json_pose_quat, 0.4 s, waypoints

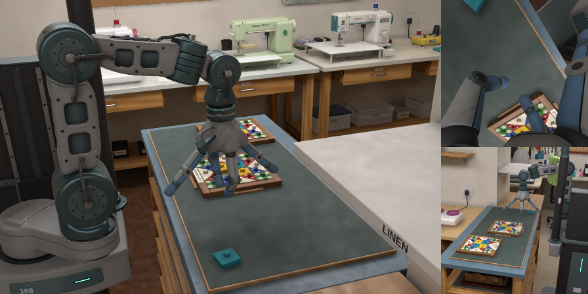R 127 417 79, 0 0 -100, -99 -11 0, 31, tips 0 -25 157, 124 0 138, 0 25 158, -124 0 138. Base. Camera 991 192 547, -89 23 -39, 26 96 -4
{"arm": {"position": [0.127, 0.417, 0.079], "rotation": [0.000, -0.746, 0.665, 0.002], "gripper": 0.031, "thumb": [0.000, -0.025, 0.157], "index": [0.124, 0.000, 0.138], "middle": [0.000, 0.025, 0.158], "ring": [-0.124, 0.000, 0.138]}, "base": [0.000, 0.000, 0.000]}

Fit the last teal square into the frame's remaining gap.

{"arm": {"position": [0.289, 0.378, 0.069], "rotation": [-0.001, -0.776, 0.631, -0.003], "ring": [-0.124, 0.000, 0.139]}}
